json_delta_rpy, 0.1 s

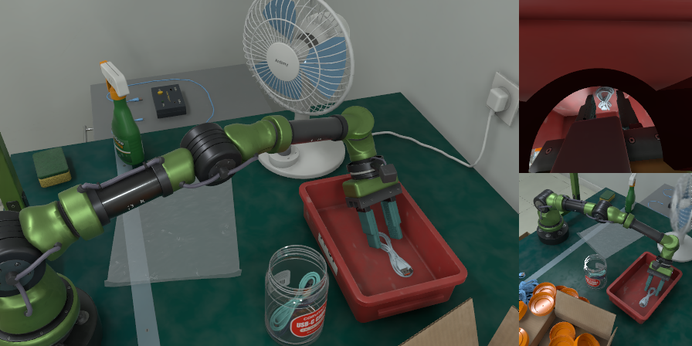R 613 45 772, 12 -58 -81, 98 20 0, 40. Camera 198 -542 1490, 21 74 -64, 96 -28 0

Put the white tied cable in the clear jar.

{"arm": {"grip": 0.38}}
